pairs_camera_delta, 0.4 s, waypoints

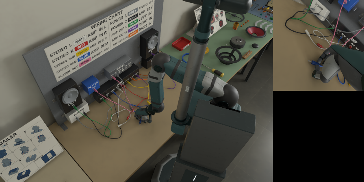R 27 205 1559, 0 71 71, -84 -39 39, 3, tips 17 31 106, 19 55 107, 6 43 69. Base. Camera 1326, 0 -64 -77

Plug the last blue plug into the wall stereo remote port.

position x=+0 y=+2 z=+0 rotation rx=-6.0 ry=+3.1 rz=+13.4 grip=-1 thumb thumb_x=+0 thumb_y=+0 thumb_z=+0 index index_x=+0 index_y=-1 index_z=+0 middle middle_x=+0 middle_y=+0 middle_z=+1 | base forward=+0 left=+0 turn_left=+0.0
